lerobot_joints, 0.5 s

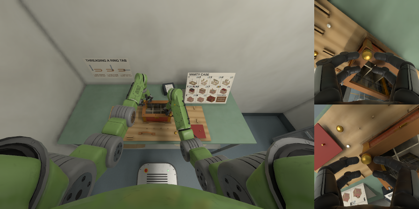R joints -12 8 17 83 128 134 84, 517 -116 136, 6 -3 -100, 54 84 0, 29, tips 18 -23 131, 18 22 130, -18 21 130, -18 -21 130. L joints -9 35 24 29 147 111 -83, 622 100 135, -6 -4 -100, 56 -83 0, 29, tips 18 23 131, 18 -23 131, -18 -21 130, -18 21 130. Torso joints 843. Base. Head 0 56. Camera 106 0 877, 56 0 -83, 0 -100 0
{"right_j1.pos": -12.2, "right_j2.pos": 8.3, "right_j3.pos": 17.1, "right_j4.pos": 82.9, "right_j5.pos": 127.9, "right_j6.pos": 133.6, "right_j7.pos": 84.4, "right_grip.pos": 23, "right_thumb_x.pos": 18.3, "right_thumb_y.pos": -22.8, "right_thumb_z.pos": 130.7, "right_index_x.pos": 18.4, "right_index_y.pos": 22.2, "right_index_z.pos": 130.3, "right_middle_x.pos": -18.4, "right_middle_y.pos": 21.1, "right_middle_z.pos": 130.2, "right_ring_x.pos": -18.4, "right_ring_y.pos": -21.2, "right_ring_z.pos": 130.2, "left_j1.pos": -8.9, "left_j2.pos": 34.7, "left_j3.pos": 24.1, "left_j4.pos": 29.2, "left_j5.pos": 146.8, "left_j6.pos": 110.8, "left_j7.pos": -82.7, "left_grip.pos": 23, "left_thumb_x.pos": 18.4, "left_thumb_y.pos": 22.5, "left_thumb_z.pos": 130.6, "left_index_x.pos": 18.4, "left_index_y.pos": -22.9, "left_index_z.pos": 130.7, "left_middle_x.pos": -18.4, "left_middle_y.pos": -21.0, "left_middle_z.pos": 130.4, "left_ring_x.pos": -18.4, "left_ring_y.pos": 21.0, "left_ring_z.pos": 130.2, "t1.pos": 842.9, "forward.pos": 0.0, "left.pos": 0.0, "turn_left.pos": 0.0, "pan.pos": 0.0, "tilt.pos": 56.0}

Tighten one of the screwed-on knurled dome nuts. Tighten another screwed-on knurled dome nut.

{"right_j1.pos": -12.4, "right_j2.pos": 5.6, "right_j3.pos": 23.0, "right_j4.pos": 79.1, "right_j5.pos": 133.5, "right_j6.pos": 131.1, "right_j7.pos": 24.5, "right_grip.pos": 23, "right_thumb_x.pos": 18.2, "right_thumb_y.pos": -22.5, "right_thumb_z.pos": 130.7, "right_index_x.pos": 18.4, "right_index_y.pos": 22.9, "right_index_z.pos": 130.3, "right_middle_x.pos": -18.4, "right_middle_y.pos": 21.4, "right_middle_z.pos": 130.1, "right_ring_x.pos": -18.4, "right_ring_y.pos": -21.7, "right_ring_z.pos": 130.5, "left_j1.pos": -8.9, "left_j2.pos": 36.6, "left_j3.pos": 16.7, "left_j4.pos": 37.0, "left_j5.pos": 149.4, "left_j6.pos": 108.4, "left_j7.pos": -17.9, "left_grip.pos": 23, "left_thumb_x.pos": 18.4, "left_thumb_y.pos": 22.6, "left_thumb_z.pos": 130.6, "left_index_x.pos": 18.4, "left_index_y.pos": -22.9, "left_index_z.pos": 130.8, "left_middle_x.pos": -18.4, "left_middle_y.pos": -21.7, "left_middle_z.pos": 130.7, "left_ring_x.pos": -18.4, "left_ring_y.pos": 22.4, "left_ring_z.pos": 130.3, "t1.pos": 842.9, "forward.pos": -0.1, "left.pos": 0.0, "turn_left.pos": 0.0, "pan.pos": 0.2, "tilt.pos": 56.0}
